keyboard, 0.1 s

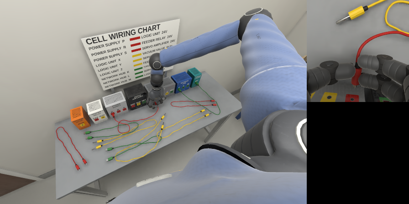R 19 765 573, 0 100 -1, -88 0 -48, 3, tips 0 -15 159, 15 9 161, -15 12 161. Base. Head -26 52. Camera 830, 0 79 62, 100 0 0

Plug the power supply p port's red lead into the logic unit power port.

> a2 f4 w4 x3 thumb 0 1 0 index 0 -1 0 middle 0 -1 0
